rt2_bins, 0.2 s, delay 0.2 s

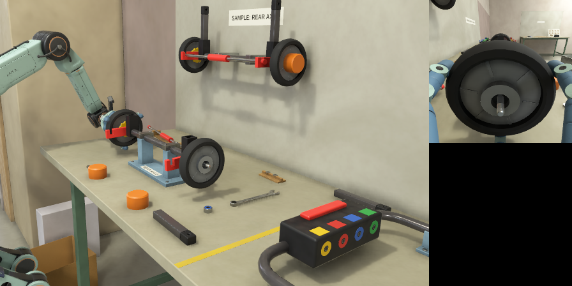R 468 -108 101, 0 -100 0, -86 0 -50, 132, tips 0 -74 147, 64 37 147, -64 37 147. Base. Camera -113 -1438 422, 58 77 -25, 80 -59 2

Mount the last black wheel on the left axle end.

0 128 130 128 128 128 128 33 128 103 126 161 148 127 94 147 127 128 128 128
